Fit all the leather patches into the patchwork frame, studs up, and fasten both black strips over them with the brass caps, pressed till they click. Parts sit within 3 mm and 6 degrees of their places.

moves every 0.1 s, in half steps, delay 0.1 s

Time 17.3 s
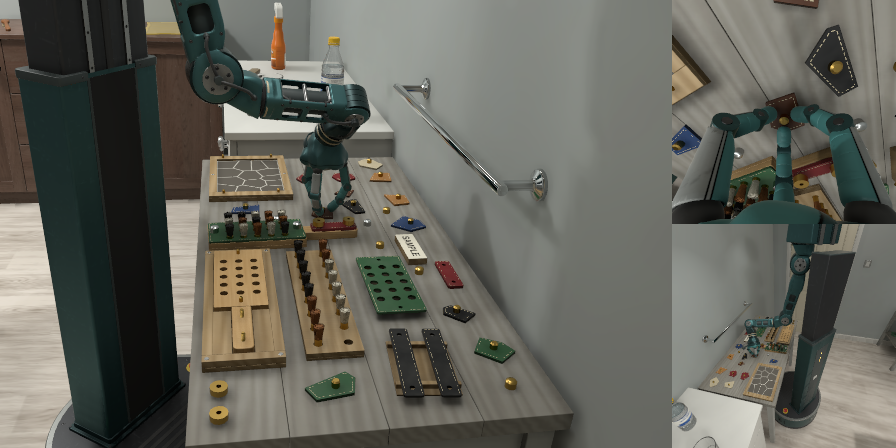C526 R499639562500600500567500426020t500481652i516509652m484509652e450564530

R500500500
hold
hold
hold
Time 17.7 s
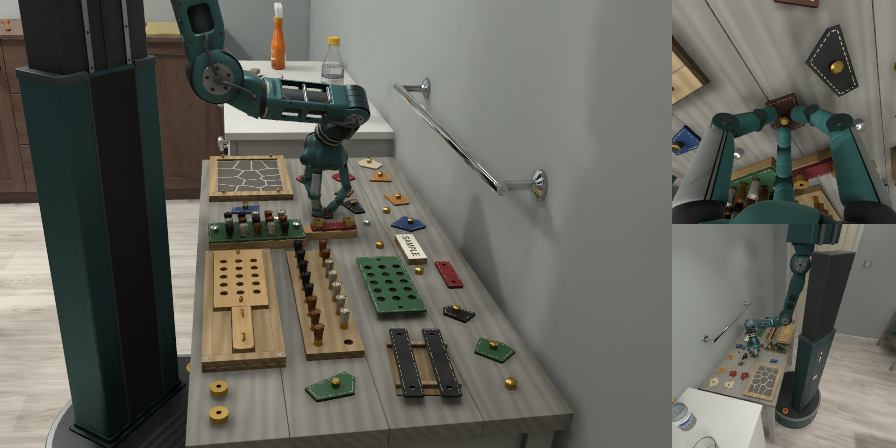C526 R499639562500600500567500426020t500481652i516509652m484509652e450564530

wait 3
R500502500t500505500i496498500m504498500
R500504500
Rt500505500m504498500
Rt500505500i496498500m504498500
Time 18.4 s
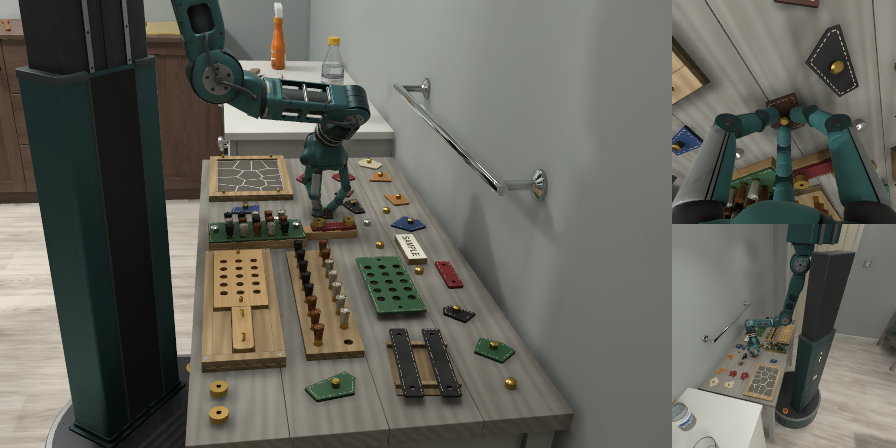C526 R499639562500600500567500426015t500485652i514508652m486508652e450564530

Rt500504500i496498500m504498500
R501502498t500504500i496498500m499500500
Rt500502499i498499499m503498499
Rt500505497i493496496m507496496
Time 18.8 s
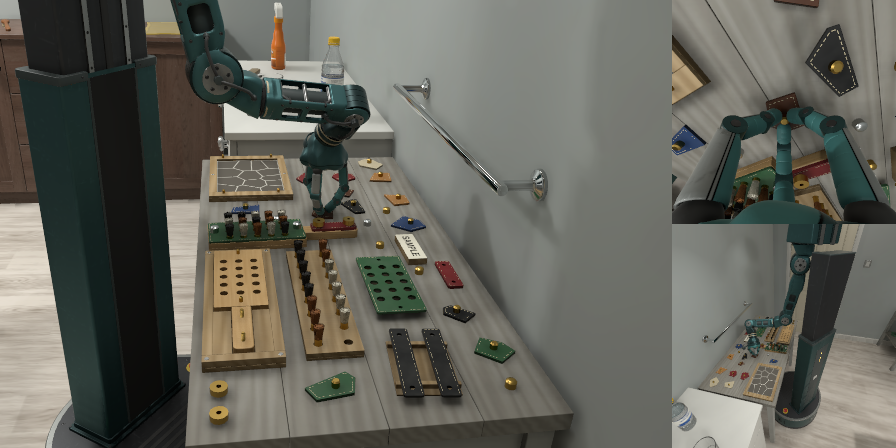C526 R499639562500600501567500426009t500488653i511506653m488507653e450564530

R500504500499500502500t500508495i489494493m513493493
R500502500t500509495i488493493m513493493
hold
Rt500508496i490494494m511494494
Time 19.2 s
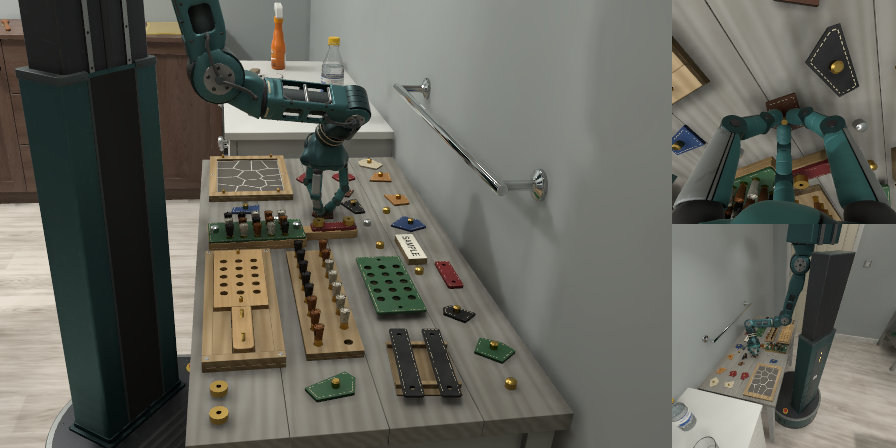C526 R499639562500600500567500426007t500489652i510506652m489506652e451564530

R500500500t500507497i491495495m510494495
R500496500t500506497i492495495m509495495
R500486500m508495495
R500474500501498498500t500506497i493496496
R504452505503494495500t500505497m507496496
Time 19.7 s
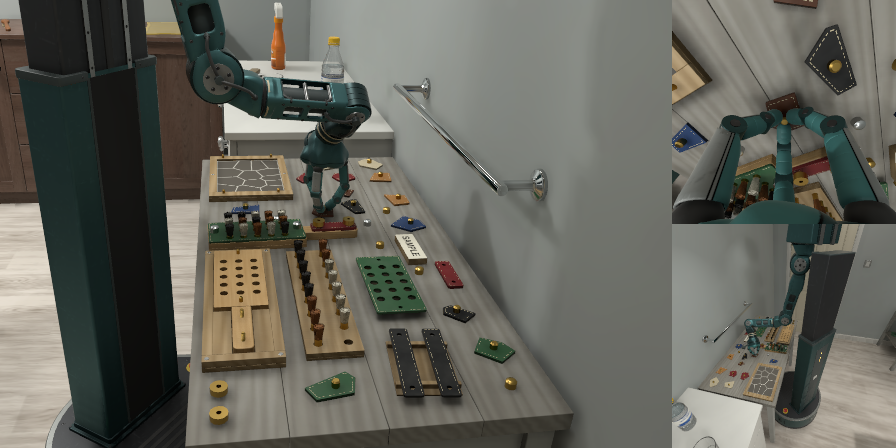C526 R499637562500600500567500426007t500489652i511506652m489506652e450564530

R510432511504486489500
R521428524510466476500
R528438535515448463500
R530458544512436456500t500505498
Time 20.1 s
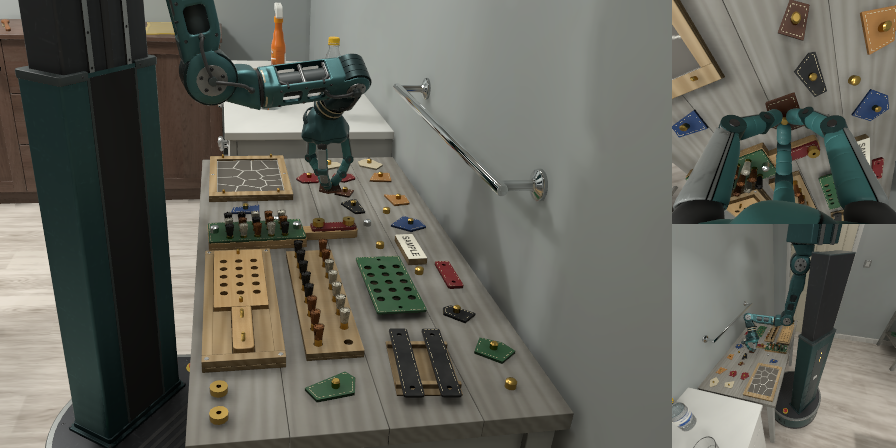C526 R503623567516598509582492443008t500489652i511506652m489506652e447565529

R528476547509430454500
R522488546502426454500
R515494542496424456500
R506496541488424458500
